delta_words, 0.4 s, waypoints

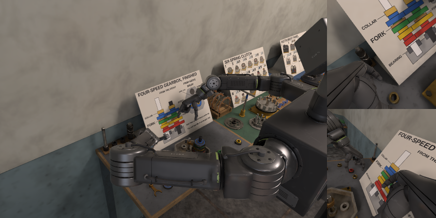R 133 673 906, -8 91 -41, -98 0 19, 48, tips 13 -2 105, 13 81 105, 6 36 62, -9 34 55, -18 33 50. L -40 771 776, 21 97 12, 49 0 -87, 38, tips 13 -4 104, 13 -74 106, 5 -36 62, -8 -34 55, -18 -33 50. Base. Camera 825, 2 57 82, 100 -3 0

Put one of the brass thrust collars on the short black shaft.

R open 1t500500500i500500500m500501499r500500500l500500500 L right 4 down 33 away 1 close 12t500495500i500505500m500499499r500500499l500500499 B500500500
